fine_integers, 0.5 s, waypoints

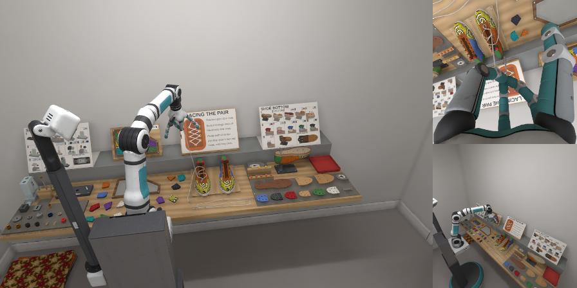R 576 -186 455, 25 -5 -97, 94 26 23, 0, tips 0 -6 135, 91 -30 144, 5 5 136, -6 4 135, -91 -29 144. Base. Camera -833 -279 1203, 85 -6 -53, -10 -99 -5
57577,-18576,45516,17831,23031,1686,0,0,-648,13493,9149,-2973,14416,544,475,13639,-559,365,13452,-9121,-2939,14437,0,0,0

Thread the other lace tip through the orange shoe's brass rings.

57549,-18470,46185,17716,22914,1629,0,0,61,12885,9094,-2998,14384,-54,-40,13123,-45,41,13043,-9103,-2915,14460,2,-8,-4
